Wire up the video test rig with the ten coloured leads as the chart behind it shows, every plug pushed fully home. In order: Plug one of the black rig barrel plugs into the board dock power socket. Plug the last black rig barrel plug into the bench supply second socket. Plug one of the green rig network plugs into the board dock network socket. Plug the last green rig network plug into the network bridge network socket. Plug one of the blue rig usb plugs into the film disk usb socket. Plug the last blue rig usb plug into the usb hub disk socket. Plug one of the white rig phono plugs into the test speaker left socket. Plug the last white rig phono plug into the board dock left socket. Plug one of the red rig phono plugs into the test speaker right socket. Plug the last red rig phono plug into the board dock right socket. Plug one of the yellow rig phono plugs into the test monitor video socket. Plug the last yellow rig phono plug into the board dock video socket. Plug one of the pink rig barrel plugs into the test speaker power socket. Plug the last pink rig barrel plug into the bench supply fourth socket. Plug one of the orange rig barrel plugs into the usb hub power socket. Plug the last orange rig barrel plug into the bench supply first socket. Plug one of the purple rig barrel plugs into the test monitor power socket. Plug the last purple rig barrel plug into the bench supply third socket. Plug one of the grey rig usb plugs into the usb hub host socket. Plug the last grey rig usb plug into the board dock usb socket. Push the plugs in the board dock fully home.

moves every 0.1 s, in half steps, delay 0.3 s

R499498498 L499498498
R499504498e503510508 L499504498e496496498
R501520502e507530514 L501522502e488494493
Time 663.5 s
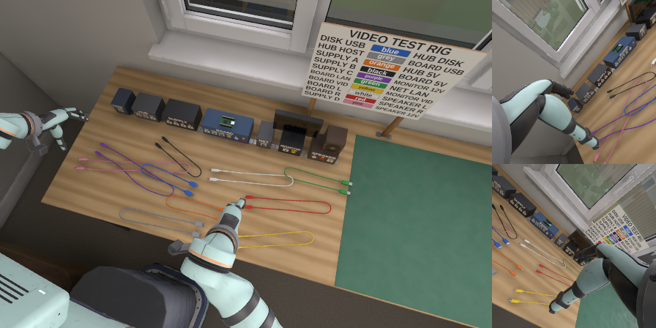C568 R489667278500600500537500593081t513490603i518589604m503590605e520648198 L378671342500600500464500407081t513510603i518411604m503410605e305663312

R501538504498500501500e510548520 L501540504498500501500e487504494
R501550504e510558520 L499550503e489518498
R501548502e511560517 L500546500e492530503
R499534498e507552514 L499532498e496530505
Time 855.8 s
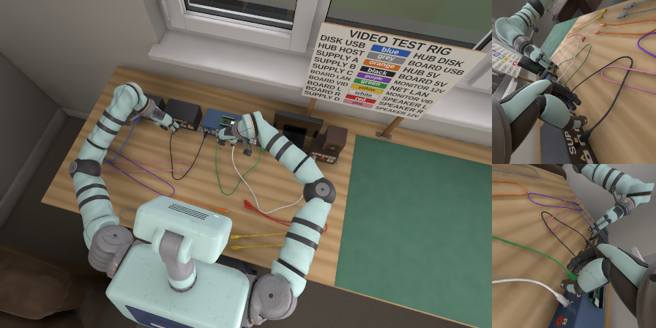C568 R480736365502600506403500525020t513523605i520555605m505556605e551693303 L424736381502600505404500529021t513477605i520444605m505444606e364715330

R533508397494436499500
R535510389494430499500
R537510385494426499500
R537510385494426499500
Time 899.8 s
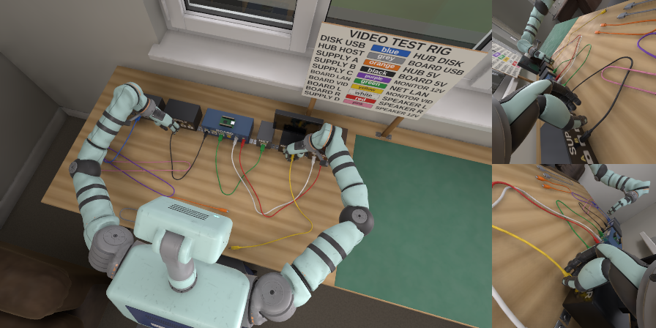C568 R541749357500600499401500514005t513529605i521546605m504546606e574697285 L424735380502600506404500529021t513477605i520444605m505444606e364715330

R507500503
R503500505
R499498506
R501498502
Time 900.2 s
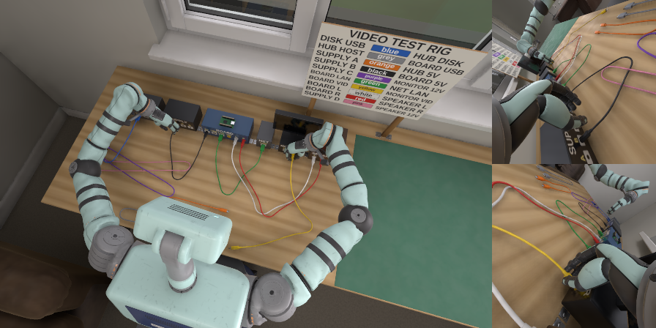C568 R542749357500600498401500514005t513529605i521546605m504547606e574697286 L424735380502600505404500529021t513477605i520444605m505444606e364715330

R503498498
hold
R502496499
hold
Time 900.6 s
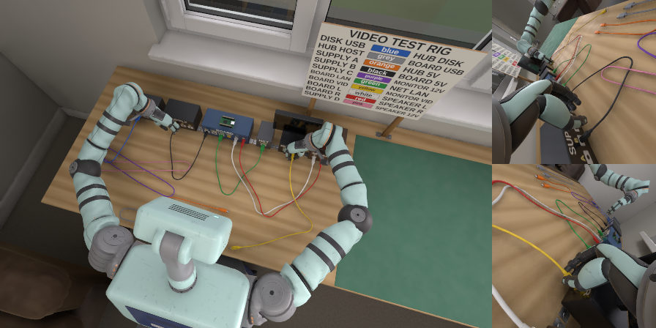C568 R542749357500600498401500514005t514529605i521546605m504547606e574697286 L424736381502600505404500529021t513477605i520444605m505444606e364715330

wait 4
Rt500511497i498495499m501494498
Rt501500500i500499500m500499500
Rt500499500i500501500m500501500
Rt500498499i500501499m499501499
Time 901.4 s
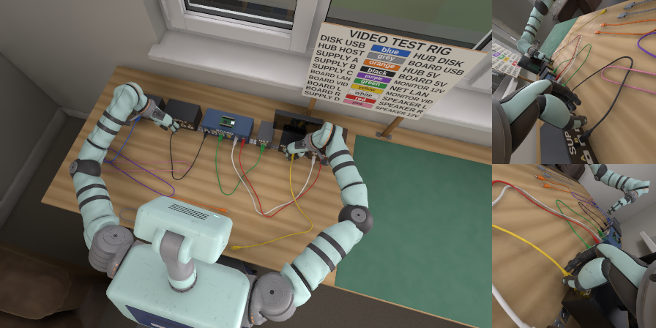C568 R542749357500600498401500514005t514529605i521546605m504547606e574697286 L424735381502600505404500529021t513477605i520444605m505444606e364715330

Ri500502499m499502499
Rt500497500i500503500m499502500
Rt499496500i500505500m500505499
Rt499498500i499505500m501504499
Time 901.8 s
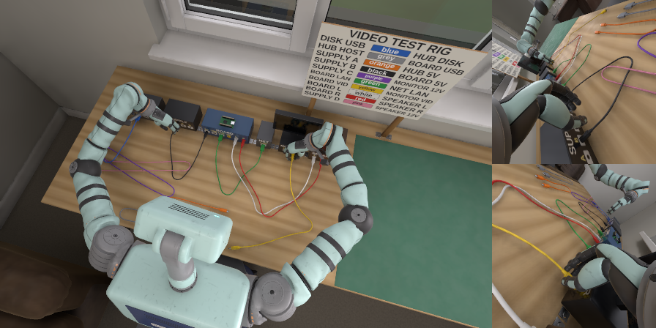C568 R542749357500600499401500514009t514527605i522549605m504549606e574697286 L424736381502600505404500529021t513477605i520444605m505444606e364715330

Ri498503500m502503499
Rm502501500
R498500494506504498500m501500500
R497504488515510497500i500499500
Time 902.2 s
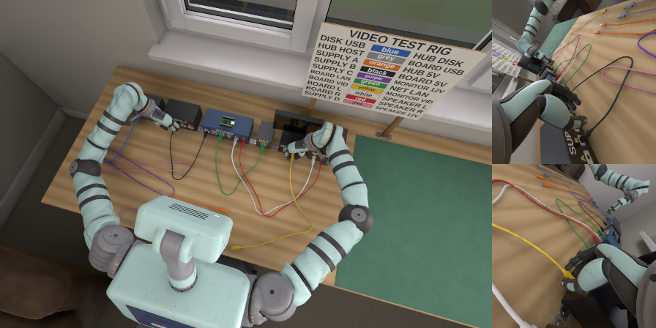C568 R542749358500600499401500514017t513524604i521554605m504554605e574697286 L424735381502600505404500529021t513477605i520444605m505444606e364715330

R496502486517510496500
R496498491509506499500
hold
hold
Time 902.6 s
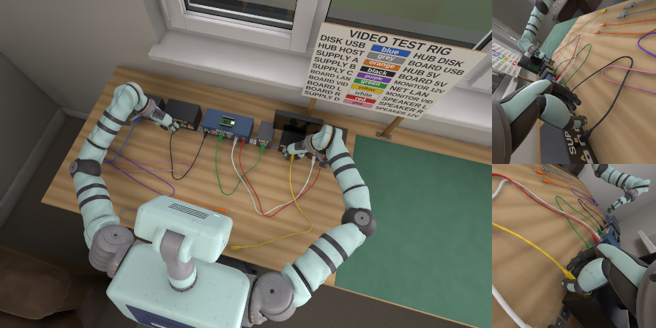C568 R541750357502600506402501519017t513525604i520554605m505554605e578697280 L424736381502600505404500529021t513477605i520444605m505444606e364715330

hold
Rt500505500i500495500m500495500
hold
Ri500495500m500495500
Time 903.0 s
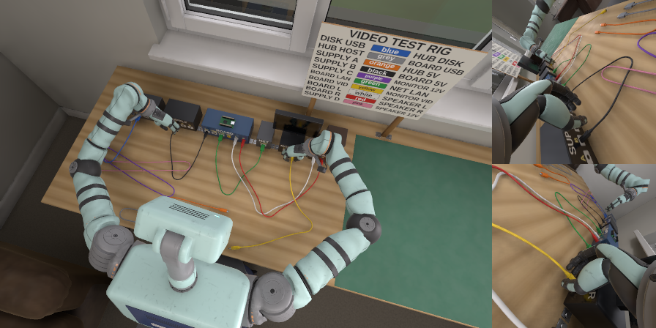C568 R541750356502600508402500520017t513525604i520553605m505554605e579697280 L424736381502600505404500529021t513477605i520444605m505444606e364715330

Rt499504500i500494500m500495500
Rt499499500i500495500m500499500
Ri500494500
Rt501508497i499497498m500496498
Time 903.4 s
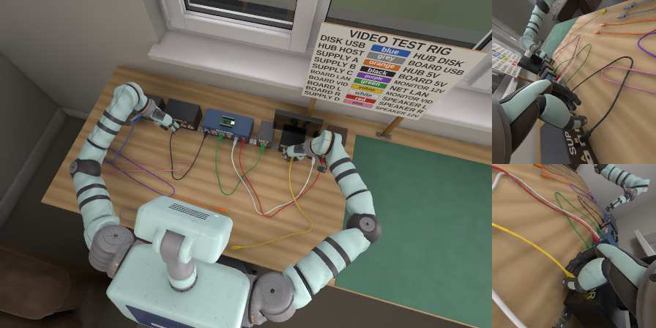C568 R541750356502600508402500520008t513528605i520549605m505550606e579697280 L424735381502600505404500529021t513477605i520444605m505444606e364715330

Rt502517495i498495497m500493497
Rt502522492i497491495m499490495
hold
R501496497
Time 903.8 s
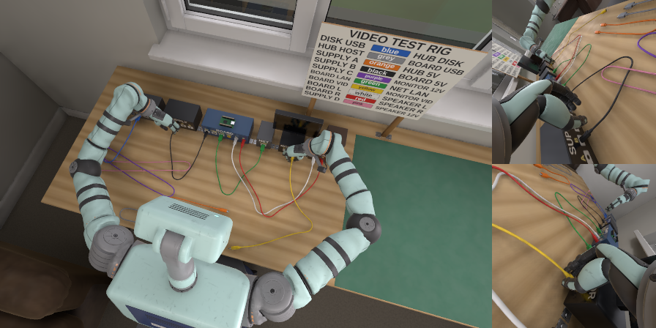C568 R541750356502600508402500520007t513528604i521545606m505548605e579697280 L424735381502600505404500529021t513477605i520444605m505444606e364715330

R503494498
R504494499
R505494504
R504496509
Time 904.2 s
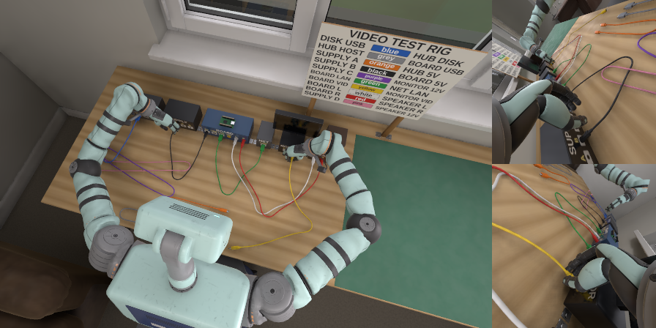C568 R541750356502600508402500520005t513530604i520546605m505548605e579697280 L424735381502600505404500529021t513477605i520444605m505444606e364715330

R506496513
R508498512
R508498509
R508496509
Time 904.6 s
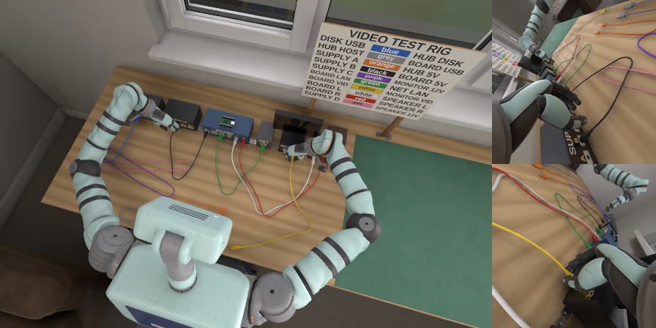C568 R542749357501600507402500520004t515530604i520546605m505549605e578697281 L424735380502600506404500529021t513477605i520444605m505444606e364715330

R507494510
R502494511
R500498512
R502502511
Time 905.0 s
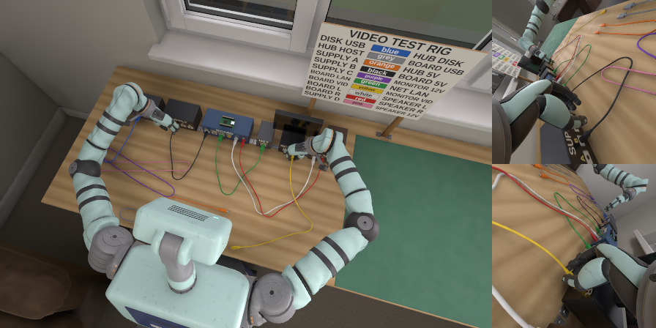C568 R542749357501600507402500520004t516532604i521547606m505550606e577697281 L424735380502600506404500529021t513477605i520444605m505444606e364715330

R505502508
R508500509
R507496507
R506494501
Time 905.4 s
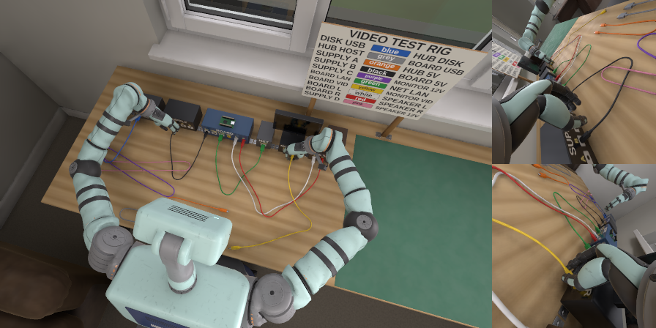C568 R542750358501600507402500520004t517532604i521548606m505549605e577697282 L424735380502600506404500529021t513477605i520444605m505444606e364715330

R501496494
R498498494
hold
hold
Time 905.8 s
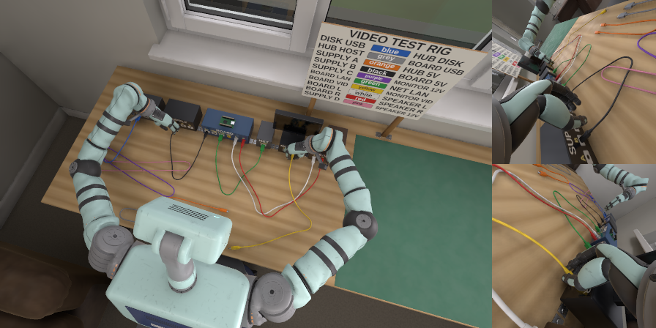C568 R542750358502600508402500520004t516532604i521548606m505550605e577697281 L424735381502600505404500529021t513477605i520444605m505444606e364715330

hold
Rt499511496i498494497m500493497
Rt498500499i499502499m501501499
Rt497493501i500507500m501506500
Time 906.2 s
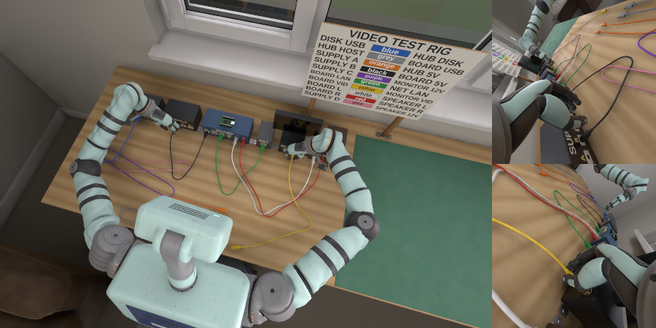C568 R542750358502600508402500520004t515532604i520547606m504549605e578697281 L424735381502600505404500529021t513477605i520444605m505444606e364715330

Rt497492501i500508500m501506500
Rt498491501i500507500m500505500
Rt499496500i500503500m500502500
hold
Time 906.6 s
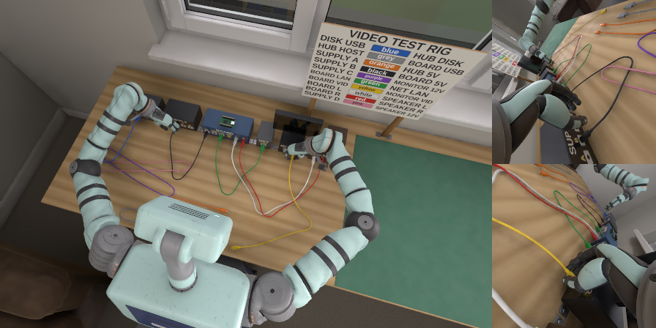C568 R542750358502600508402500520014t513527605i520553605m505554605e578697281 L424735381502600505404500529021t513477605i520444605m505444606e364715330

R499494496
R498478494
R495460489
R484448479500504500500
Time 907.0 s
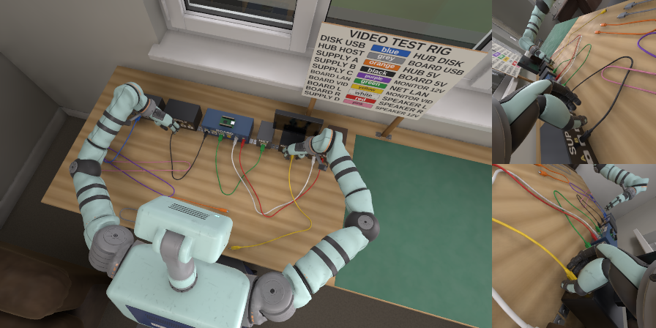C568 R542750358502600508402500520021t512523605i520556605m505556605e578697281 L424736381502600505404500529021t513477605i520444605m505444606e364715330

R474446471498508501500
R473456470497508502500
R477468476497506502500
R488482486
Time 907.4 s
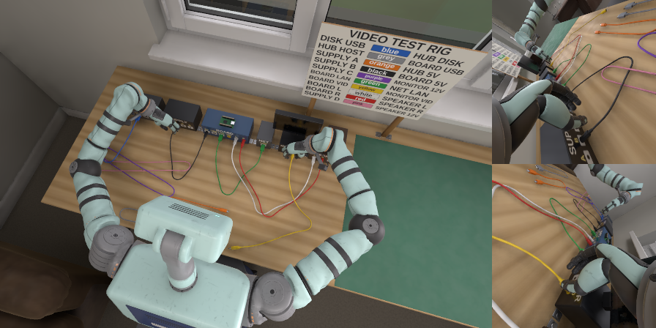C568 R539740354502600508403500523021t512523605i520556605m505556605e580692277 L424735381502600505404500529021t513477605i520444605m505444606e364715330

R496492493
hold
hold
hold
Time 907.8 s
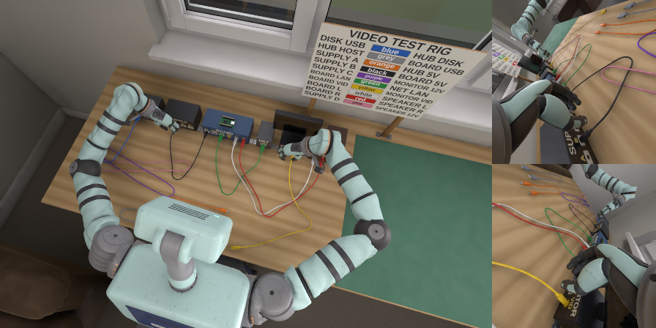C568 R536736351501600506403500526021t512523605i520556605m505556605e581690275 L424736381502600505404500529021t513477605i520444605m505444606e364715330

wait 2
R488498482500488500500
R478500462499474498500
R466500444499462498500
R456502429498450501500
R447504415497440499500e498494501
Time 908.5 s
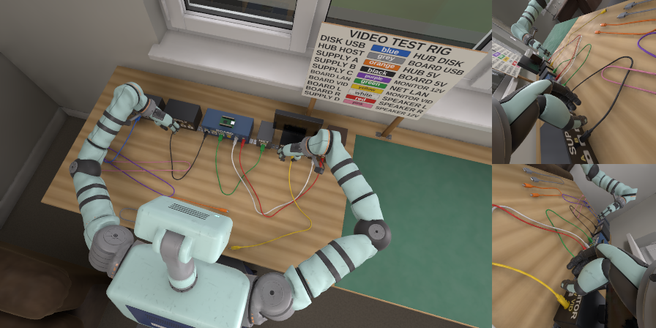C568 R534736348501600506402500519021t512523605i520556605m505556605e581690274 L424736381502600505404500529021t513477605i520444605m505444606e364715330

R440504405497434499500
R438504402497432499500
R437506400496430501500
R437506400494430499500
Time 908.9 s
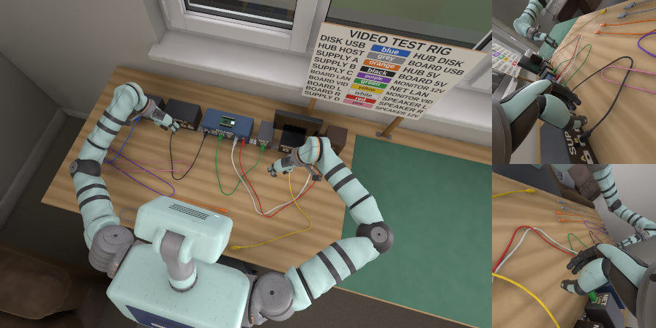C568 R524737332500600506402501480021t512523605i520556605m505556605e582688273 L424735381502600505404500529021t513477605i520444605m505444606e364715330

R438504402496430498500
R437504400497430499500
R437506400497430499500e460496552
R437504400497430499500e448498563
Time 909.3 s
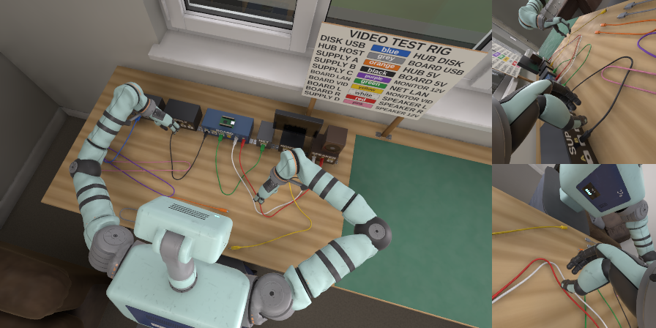C568 R511739310499600503426501433021t512523605i520556605m505556605e579688278 L424736381502600505404500529021t513477605i520444605m505444606e364715330

R438504402496432498500e441504570
R446506414497440499500
R454504425497448499500
R463502440497458499500
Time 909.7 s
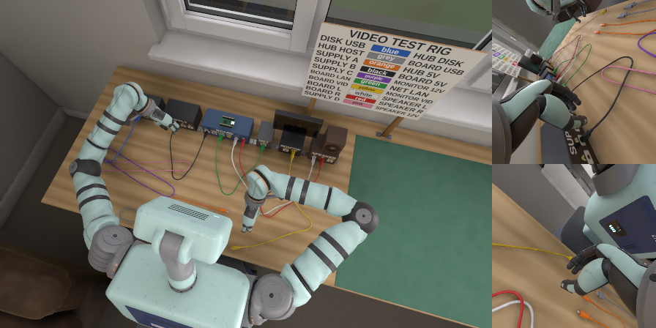C568 R498741288499600502470501405021t512523605i520556605m505556605e568688290 L424735381502600505404500529021t513477605i520444605m505444606e364715330

R473500455500470500500
R486500475500486500500
R496498491498496501500
hold
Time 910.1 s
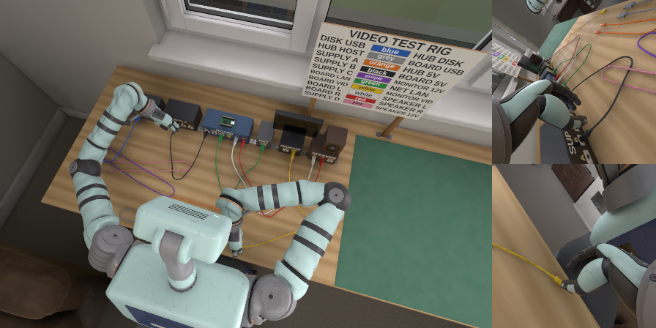C568 R488742273500600500506500400021t512523605i520556605m505556605e554688301 L424736381502600505404500529021t513477605i520444605m505444606e364715330

hold
hold
R501498497
hold
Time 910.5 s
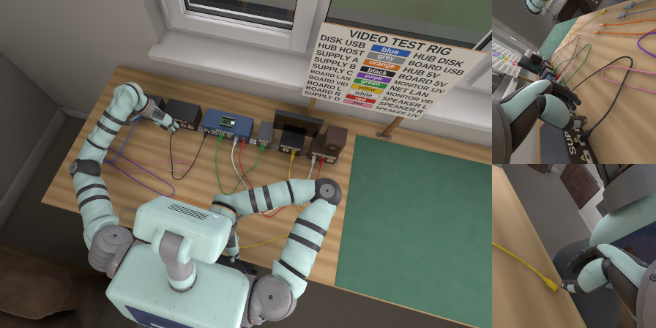C568 R487742271500600500510500401021t512523605i520556605m505556605e553689302 L424736381502600505404500529021t513477605i520444605m505444606e364715330

hold
R504512502
R509528506
R510534508
R510536508
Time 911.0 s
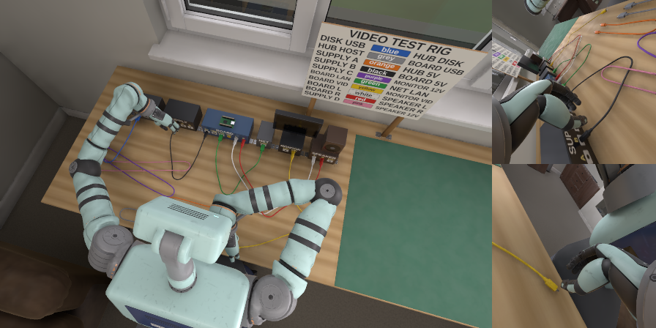C568 R488743272500600500510500401021t512523605i520556605m505556605e553690302 L424736381502600505404500529021t513477605i520444605m505444606e364715330

R507534503
R502528499
R501520497
R501514497
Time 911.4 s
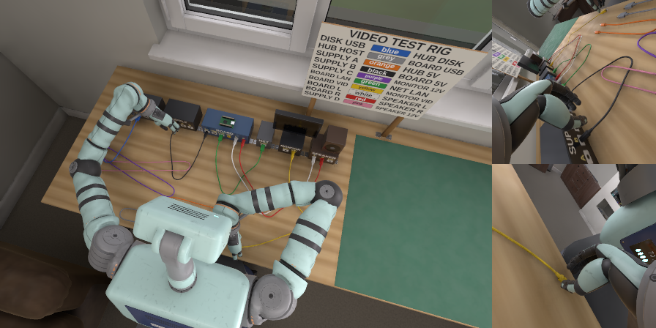C568 R489751274500600499510499400021t512523605i520556605m505556605e554693302 L424736381502600505404500529021t513477605i520444605m505444606e364715330

R501506497
hold
hold
Rt500501500
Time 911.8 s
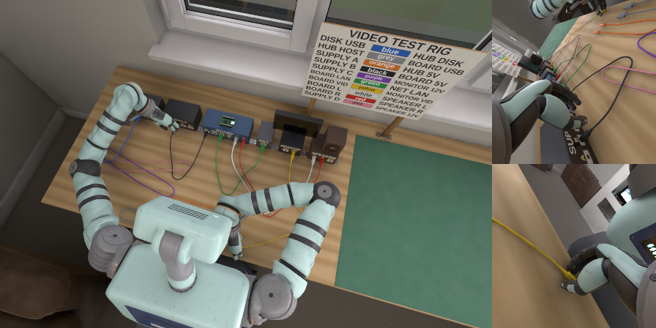C568 R489755274500600500510500400021t512523604i520556605m505556605e554696302 L424735381502600505404500529021t513477605i520444605m505444606e364715330

hold
hold
Rt501501500
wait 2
Rt500505500i500495500m500495500
hold
Ri500494500m500495500
Rt500506500i500493500m500495500
Rt500507500i500494500m500495500
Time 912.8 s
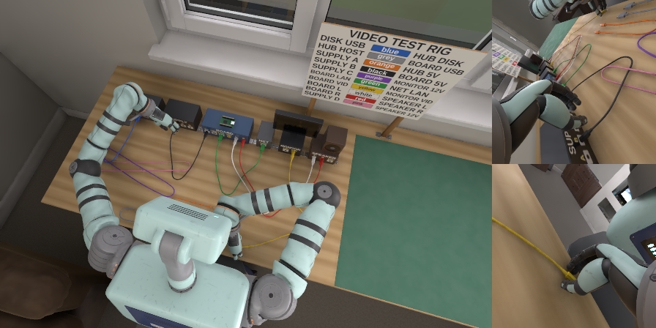C568 R489755274500600500510500400018t512523605i520554606m505553605e554696302 L424736381502600505404500529021t513477605i520444605m505444606e364715330

Ri500494500m500495500
Rt500509499i500493499m500495500
Rt500508498i499497499m500498499
Rt501515495i498495498m500496497
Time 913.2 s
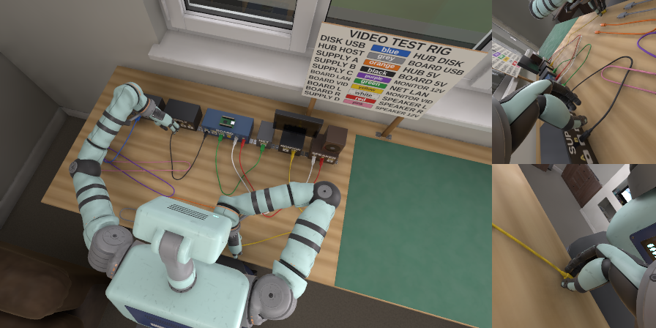C568 R489755274500600500510500400010t513525606i520547606m505548606e554696302 L424736381502600505404500529021t513477605i520444605m505444606e364715330

Rt502522492i498494497m499493496
R502492496t502524491i498492496m499492496
R502472496t502523491i498491496
R497452514500510500500t502521492m499491495
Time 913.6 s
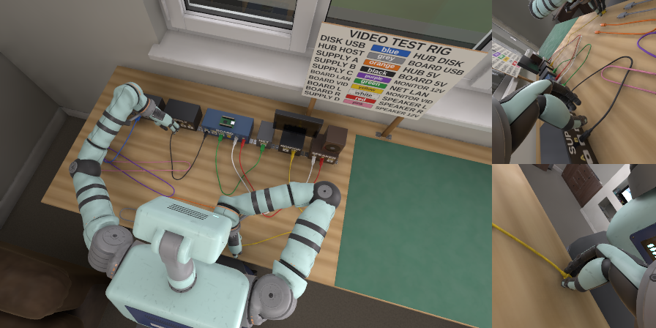C568 R489755274500600501510501400006t512527605i520545605m506546605e554696302 L424736381502600505404500529021t513477605i520444605m505444606e364715330

R492442543500526500500
R491444570500544500500
R486450593499558503500
R485456605501564502500
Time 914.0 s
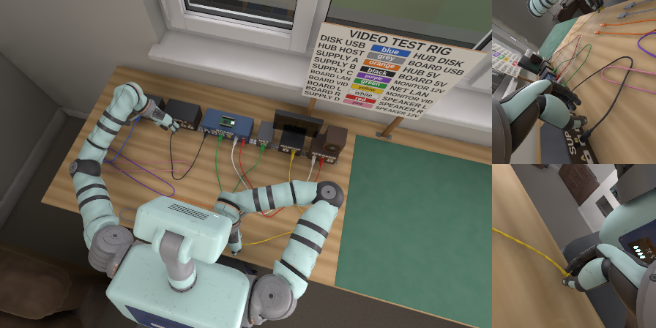C568 R488746279500600500501500400005t513528605i520545605m504547605e556691300 L424735381502600505404500529021t513477605i520444605m505444606e364715330

R485460608501566502500
R484466611501570502500
R483474614503570501500
R482486615503570501500e487498509
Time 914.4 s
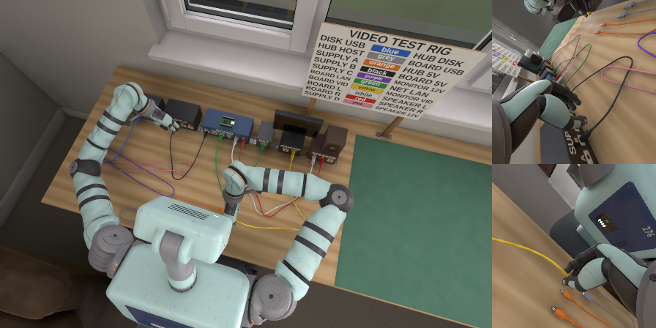C568 R485736301499600500455500411005t513528605i520545605m504547605e560688297 L424736381502600505404500529021t513477605i520444605m505444606e364715330

R482498615503572501500e484506513
R483508614503572501500
R485520615503572501500
R485526612506570501500
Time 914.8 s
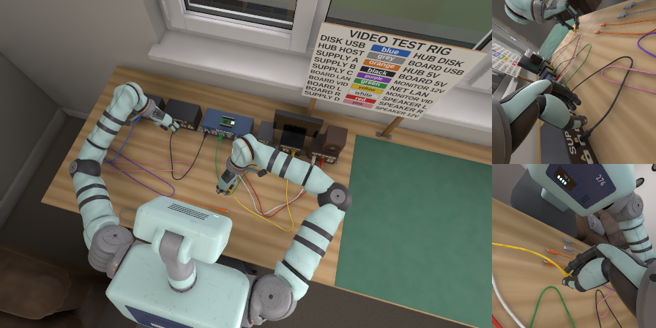C568 R480733326500600500416500446005t513528605i520545605m504547605e557688299 L424735381502600505404500529021t513477605i520444605m505444606e364715330

R483528606506568501500
R486530595504558499500
R493534576504544499500
R498536556504528502500
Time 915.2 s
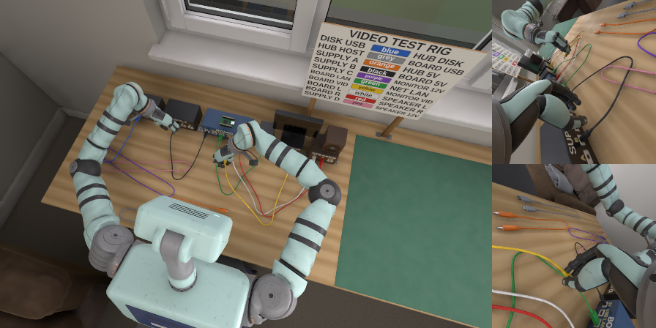C568 R476739352500600501400500496005t513528605i520545605m504547605e551693304 L424735381502600505404500529021t513477605i520444605m505444606e364715330

R505536537504514502500
R506526520
hold
R501500497
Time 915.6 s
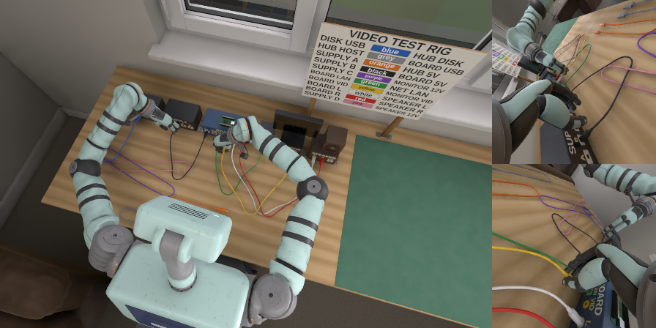C568 R475747365500600502402500518005t513528605i520545605m504547605e545697307 L424736381502600505404500529021t513477605i520444605m505444606e364715330

R501498497
hold
hold
hold
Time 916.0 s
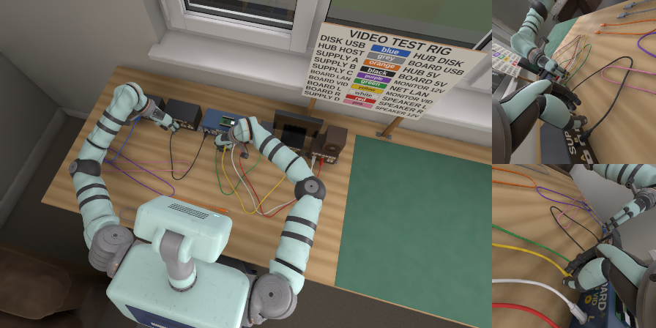C568 R475749367500600503402500519005t513528605i520545605m504547605e544699307 L424736381502600505404500529021t513477605i520444605m505444606e364715330

hold
R505496511496500501500
R509496525491498501500
R508498526494498502500
R506498520497500502500
R506496513
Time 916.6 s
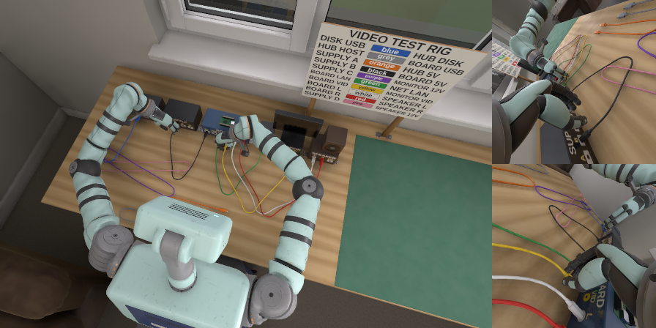C568 R476749370500600499402500518005t513528605i520545605m504547605e541699308 L424735381502600505404500529021t513477605i520444605m505444606e364715330

R508496512
R509500513
R510500512
R513500516
